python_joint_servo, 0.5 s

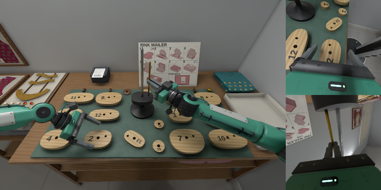R joints 51 44 -67 118 -15 -22 76, 621 -35 1019, 71 71 3, -71 71 -1, 7. L joints 97 74 -121 126 119 -39 120, 417 216 886, -1 -71 -71, -100 -3 5, 107. Torso joints 603. Base. Head 0 44. Camera 136 1 1398, 72 0 -69, 0 -100 0
right.servo_j([0.885, 0.763, -1.173, 2.054, -0.266, -0.389, 1.322])
right.gripper.move(0.007)
left.servo_j([1.697, 1.292, -2.115, 2.199, 2.083, -0.676, 2.098])
left.gripper.move(0.107)
torso.move(0.603)
base.move(0.000, 0.000, 0.000)
head.move(0.003, 0.766)

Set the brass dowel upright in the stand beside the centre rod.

right.servo_j([0.876, 0.760, -1.168, 2.053, -0.273, -0.385, 1.323])
right.gripper.move(0.020)
head.move(0.006, 0.767)
